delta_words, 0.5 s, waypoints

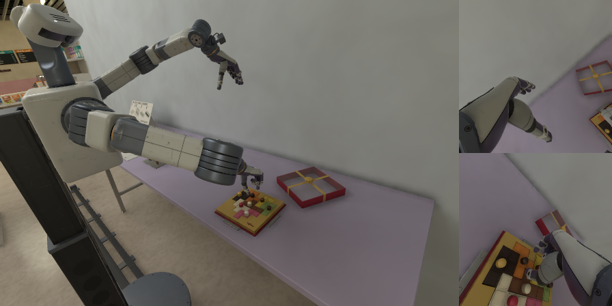R 43 562 786, 9 99 -12, 77 0 63, 25, tips 16 19 124, 16 74 125, 6 45 69, -10 40 63, -22 40 56. L -12 139 955, 0 100 0, -78 0 -63, 96, tips 15 12 123, 21 -106 124, 4 -106 125, -13 -107 122, -28 -104 102. Base. Camera 622, -5 43 90, 99 11 0

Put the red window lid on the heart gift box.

R right 105 up 35 away 21 tipaway 12 cw 24 tipleft 6 open 4t500497500i500503500m500499505r500500503l500500502 L right 0t500500500 B500500500
